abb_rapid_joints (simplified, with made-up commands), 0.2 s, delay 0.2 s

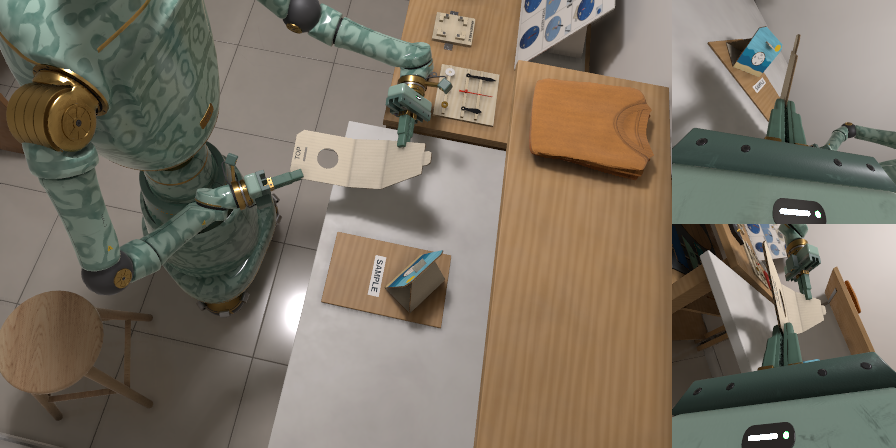R joints 19 34 -81 99 -87 -47 -119, 362 -15 885, 77 64 2, 12 -17 98, 2. L joints 42 13 -13 47 127 -95 -21, 574 112 950, 16 -97 -18, -66 -24 71, 2. Torso joints 396. Base. Camera 626 -577 2029, -11 38 -92, 95 32 2
T_ROB_R: MoveAbsJ [19.1,34.3,-81.0,99.0,-86.8,-47.0,-119.4], v10, fine, tool0;
T_ROB_R: g_MoveTo 2.4;
T_ROB_L: MoveAbsJ [42.2,13.0,-12.9,46.6,127.4,-94.6,-20.8], v10, fine, tool0;
T_ROB_L: g_MoveTo 2.1;
Set_torso [395.8];
Set_base [0.0,0.0,0.0];

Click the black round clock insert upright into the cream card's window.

T_ROB_R: MoveAbsJ [20.1,33.8,-79.2,102.2,-76.6,-41.1,-129.0], v80, fine, tool0;
T_ROB_R: g_MoveTo 3.1;
T_ROB_L: MoveAbsJ [41.4,13.2,-10.7,50.4,126.2,-97.1,-34.0], v80, fine, tool0;
T_ROB_L: g_MoveTo 2.9;
